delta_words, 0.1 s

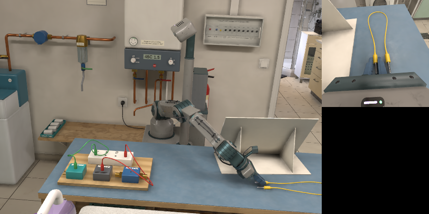R 473 830 1281, 76 65 0, 1 -1 -100, 13. Base. Camera 1705, 1 36 93, 100 -4 0

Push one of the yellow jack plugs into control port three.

R left 2 up 1 close 13 B500500500
